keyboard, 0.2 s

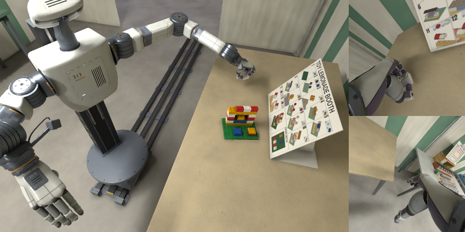R -311 565 200, 0 100 0, 71 0 -70, 96, tips 15 -12 123, 21 106 124, 4 106 125, -13 107 122, -28 104 102. L 380 779 947, 13 99 4, -95 14 -26, 16, tips 17 -24 107, 17 -67 107, 6 -45 63, -10 -43 56, -22 -42 51. Base. Camera 838, -3 76 65, 100 3 0

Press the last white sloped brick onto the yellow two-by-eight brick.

L> a11 r9 s22 e8 x15
